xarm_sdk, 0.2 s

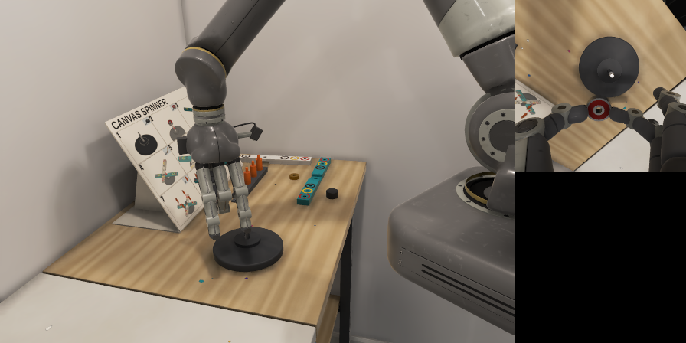R 517 216 117, 1 1 -100, -94 33 -1, 30, tips 0 -30 158, 30 95 176, 0 24 160, -30 95 176. Base. Camera -157 606 508, 74 -55 -39, -61 -79 -6
arm.set_servo_cartesian([516.6, 215.6, 117.5, -179.5, 0.6, -109.2])
arm.set_gripper_position(170)
arm.move_thumb(0.0, -30.1, 158.2)
arm.move_index(30.3, 94.7, 176.3)
arm.move_middle(0.0, 23.5, 160.2)
arm.move_ring(-30.3, 94.5, 176.1)
base.move(0.0, 0.0, 0.0)

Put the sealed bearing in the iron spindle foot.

arm.set_servo_cartesian([490.4, 185.6, 115.4, -179.9, 0.2, -109.2])
arm.set_gripper_position(89)
arm.move_thumb(0.0, -23.4, 155.1)
arm.move_index(30.3, 94.8, 176.2)
arm.move_middle(0.0, 13.5, 155.9)
arm.move_ring(-30.3, 94.4, 176.2)
